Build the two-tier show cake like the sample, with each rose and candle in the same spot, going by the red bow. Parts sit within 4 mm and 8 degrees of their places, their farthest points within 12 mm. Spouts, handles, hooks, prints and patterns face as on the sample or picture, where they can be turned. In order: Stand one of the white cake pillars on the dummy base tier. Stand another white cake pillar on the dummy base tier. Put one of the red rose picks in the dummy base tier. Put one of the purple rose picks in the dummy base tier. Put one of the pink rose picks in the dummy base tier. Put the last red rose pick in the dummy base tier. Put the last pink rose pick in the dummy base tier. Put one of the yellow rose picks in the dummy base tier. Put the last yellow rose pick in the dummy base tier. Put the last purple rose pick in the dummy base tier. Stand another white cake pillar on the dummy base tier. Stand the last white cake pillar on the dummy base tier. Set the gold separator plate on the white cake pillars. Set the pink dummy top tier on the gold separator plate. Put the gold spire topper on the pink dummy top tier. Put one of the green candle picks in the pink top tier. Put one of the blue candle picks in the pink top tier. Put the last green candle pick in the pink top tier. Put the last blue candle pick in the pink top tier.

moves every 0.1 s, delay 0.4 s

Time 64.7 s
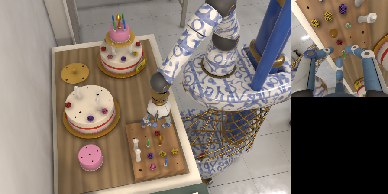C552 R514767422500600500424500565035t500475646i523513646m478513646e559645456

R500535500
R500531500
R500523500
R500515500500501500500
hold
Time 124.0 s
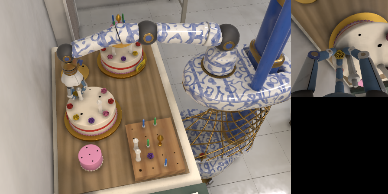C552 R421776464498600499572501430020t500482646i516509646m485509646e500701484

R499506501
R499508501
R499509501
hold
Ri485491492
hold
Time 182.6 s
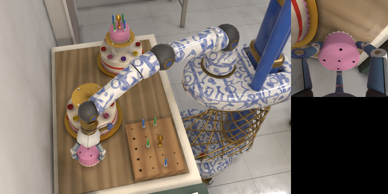C552 R444778394487599491506492401091t500446647i546526647m455526647e515697449

R497466548500488500500
R497474554500487500500
R497479557500487499500
R497483558501488499500
R496485555501489500500
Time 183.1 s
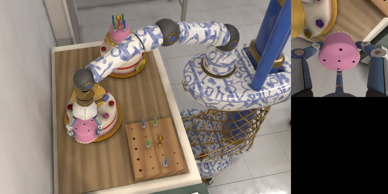C552 R443753405487599489518491402091t500446647i546526647m455526647e518676459

R497490547500492500500
R498495538500495499500
R499501525501497499500
R499505514501498500500
R499506506
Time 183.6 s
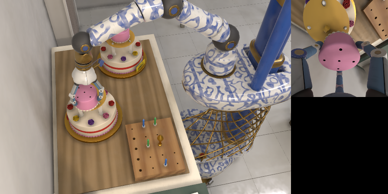C552 R441740437491599486542491410091t500446647i546526647m455526647e520662478

R500506502
hold
hold
hold
hold
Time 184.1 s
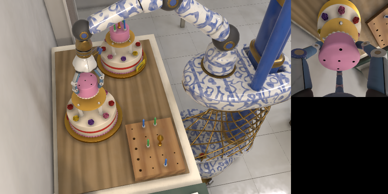C552 R440740449492599486547491412091t500446647i546526647m455526647e520660485

hold
R500503499501501499500
R500507499501502499500
R500508499
R500507500
R500508500
R500510500
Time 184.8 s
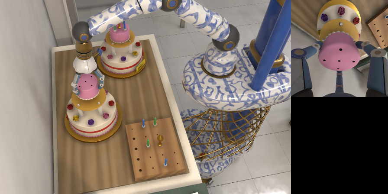C552 R440743449493599487546492412091t500446647i546526647m455526647e519661485

R500511500
R500513500
R500513500
R500512500
R500509500
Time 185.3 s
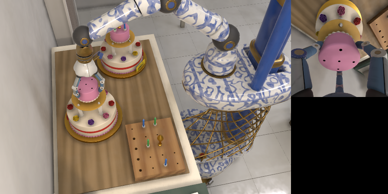C552 R440747449492599487545492411091t500446647i546526647m455526646e518662484

hold
hold
R500502500t500508499i489494499m510494499
R500500500t500503500i496498500m504498500
Rt500499500i501500500m499500500
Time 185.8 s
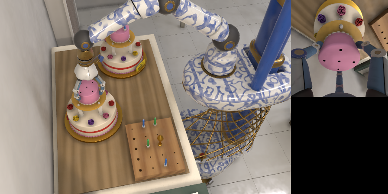C552 R439751449492599487545492411091t500446647i546527647m455526646e517664484

R500499500t500499500i501501500m499501500
R500494500t500498500i501501500m499501500
R500487500t500498500i502501500m498501500
R500481500t500495500i505503500m494503500
R500478500t500496500
R500480500i503502500
R501486500
R500493500
